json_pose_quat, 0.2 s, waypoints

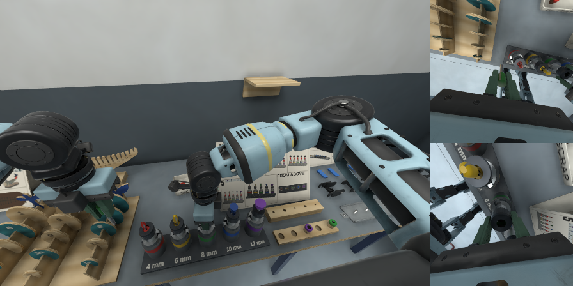R 332 -29 156, 0 0 -100, 99 -17 0, 41. L 330 212 274, 1 1 -100, -2 -100 -1, 15. Base. Head -10 36. Camera 104 -16 605, 80 -15 -58, -18 -98 0
{"right": {"position": [0.332, -0.029, 0.156], "rotation": [0.001, 0.766, 0.643, 0.001], "gripper": 0.041}, "left": {"position": [0.330, 0.212, 0.274], "rotation": [0.007, -1.000, 0.008, -0.006], "gripper": 0.015}, "base": [0.000, 0.000, 0.000], "head": [-0.179, 0.620]}

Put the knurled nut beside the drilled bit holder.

{"right": {"position": [0.332, -0.029, 0.158], "gripper": 0.031}, "left": {"position": [0.330, 0.211, 0.274], "rotation": [0.004, -1.000, 0.005, -0.002], "gripper": 0.000}, "head": [-0.175, 0.620]}
